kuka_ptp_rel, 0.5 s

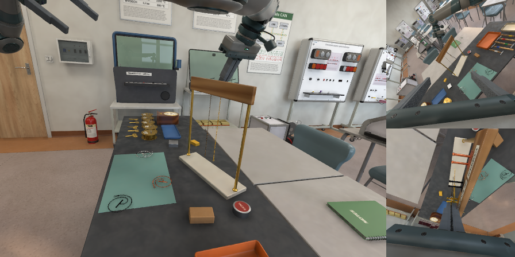R joints 89 48 -80 56 109 -81 -58, 774 -415 357, 21 44 -87, -90 43 0, 3. L joints 76 29 -44 135 -109 86 6, 522 -8 528, 45 -67 -59, -88 -21 -44, 128. Torso joints 832. Camera 124 -671 424, 83 46 -33, 50 -86 7

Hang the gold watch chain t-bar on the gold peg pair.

R: PTP_REL {A1 -0.07, A2 -0.03, A3 0.03, A4 -0.17, A5 0.06, A6 -0.06, A7 -0.13}
R: GRIP(17.9)
